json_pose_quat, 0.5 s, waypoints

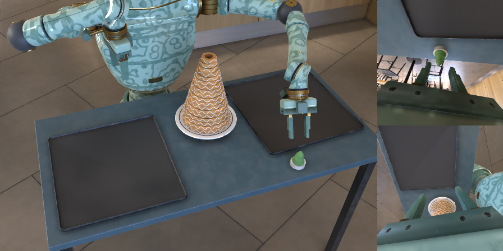R 430 -176 326, -1 -1 -100, -99 -17 1, 72. L 672 360 100, 54 -11 -83, 22 98 1, 43. Base. Camera 1516 -326 1084, -69 24 -68, 32 95 0
{"right": {"position": [0.430, -0.176, 0.326], "rotation": [0.008, 0.765, -0.644, -0.002], "gripper": 0.072}, "left": {"position": [0.672, 0.360, 0.100], "rotation": [0.289, 0.106, 0.951, -0.028], "gripper": 0.043}, "base": [0.000, 0.000, 0.000]}

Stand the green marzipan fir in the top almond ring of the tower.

{"right": {"position": [0.429, -0.177, 0.326]}, "left": {"position": [0.715, 0.351, 0.039], "rotation": [0.300, 0.080, 0.950, -0.025]}}
